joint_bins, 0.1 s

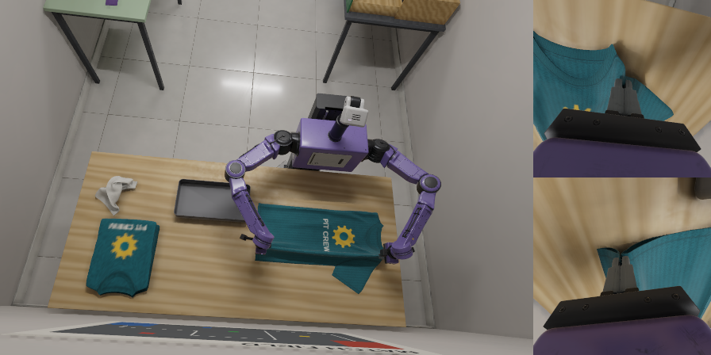R joints 99 55 82 86 -50 -108 -24, 563 -317 874, 1 0 -100, -100 1 -1, 4. L joints 112 50 64 85 -45 -98 -30, 570 306 875, 1 0 -100, 100 -1 1, 4. Torso joints 644. Base. Camera 841 -426 2479, -38 7 -92, -5 99 10

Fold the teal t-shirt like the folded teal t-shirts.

135 131 127 133 134 122 133 0 135 132 127 134 132 123 133 0 128 128 128 128
